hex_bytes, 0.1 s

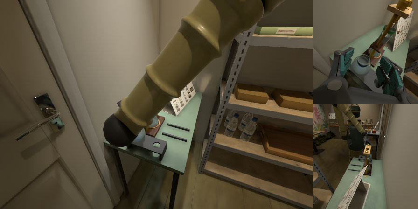R -100 361 420, -5 58 81, 100 -1 7, 72. Head -3 33. Camera 1273, 0 54 84, 100 0 0

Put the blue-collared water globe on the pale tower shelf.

8007FF8008098087F95B8800800
